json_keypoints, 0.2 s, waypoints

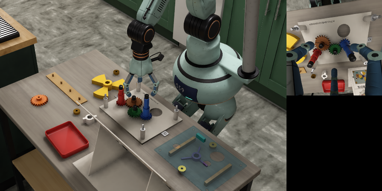R 331 45 112, -1 1 -100, 60 80 0, 94, tips 0 -62 147, 45 26 147, -45 26 147. Base. Camera 1171 1030 1115, -51 -59 -63, -77 64 2
{"arm": {"points": [332.3, 44.1, 231.7, 297.0, -0.1, 111.5, 365.8, 90.9, 112.0], "thumb": [0.0, -61.8, 146.9], "index": [44.5, 25.7, 146.5], "middle": [-44.8, 26.1, 146.9]}, "base": [0.0, 0.0, 0.000]}

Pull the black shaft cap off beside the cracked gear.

{"arm": {"points": [327.8, -2.7, 231.2, 312.5, -41.0, 111.4, 340.4, 35.1, 111.0], "thumb": [0.0, -46.1, 146.9], "index": [28.0, 16.1, 146.6], "middle": [-27.9, 16.5, 146.9]}, "base": [0.5, 0.6, 0.000]}
